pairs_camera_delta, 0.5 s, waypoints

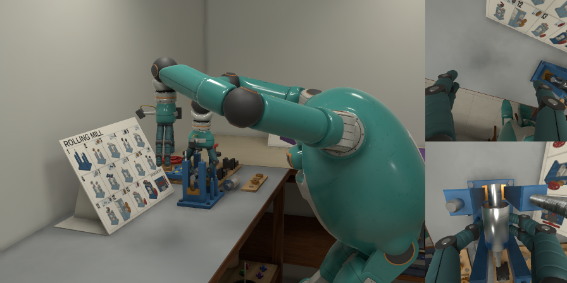R -43 103 1707, -4 97 23, -95 -11 30, 36, tips 0 -26 145, 12 26 146, -12 26 147. L -126 36 1416, 1 98 22, 7 -22 97, 126, tips 0 75 145, 12 -74 147, -12 -74 147. Base. Camera 1369, -1 -98 -22

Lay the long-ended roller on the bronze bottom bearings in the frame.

R: position x=+0 y=+3 z=+0 rotation rx=+0.2 ry=+0.0 rz=+0.1 grip=-15 thumb thumb_x=+0 thumb_y=+33 thumb_z=-15 index index_x=+0 index_y=-28 index_z=-10 middle middle_x=+0 middle_y=-28 middle_z=-10 | L: position x=+1 y=-1 z=+0 rotation rx=+0.0 ry=+0.0 rz=+0.1 | base forward=+0 left=+0 turn_left=+0.0
